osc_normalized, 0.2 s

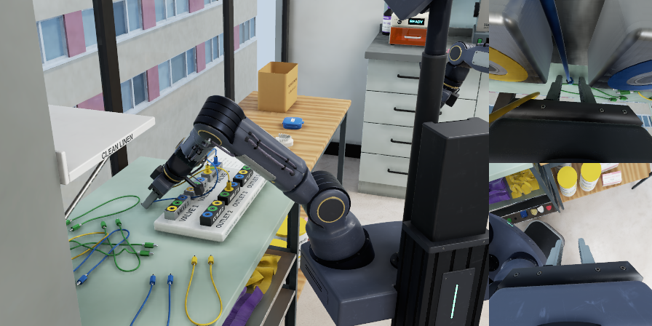R 332 -238 212, 26 26 -93, 71 -71 0, 30. L 411 596 17, 36 52 -78, -82 57 0, 32. Base. Camera -1102 713 788, 89 -24 -40, -26 -97 -1

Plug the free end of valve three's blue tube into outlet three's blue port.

[0.000, 0.000, 0.000, 0.000, 0.000, 0.000, 0.45, -0.001, 0.003, 0.000, 0.000, 0.000, 0.000, 1.00, 0.000, 0.000, 0.000]
